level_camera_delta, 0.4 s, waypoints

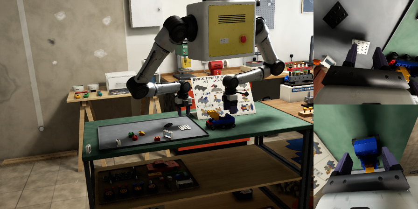R 421 514 1695, -1 100 0, 22 0 -98, 77. L 139 529 1722, 0 100 0, 97 0 25, 43. Camera 1436, -1 26 97, 100 6 0

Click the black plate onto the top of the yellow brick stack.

R500500500 L447523516500553500500
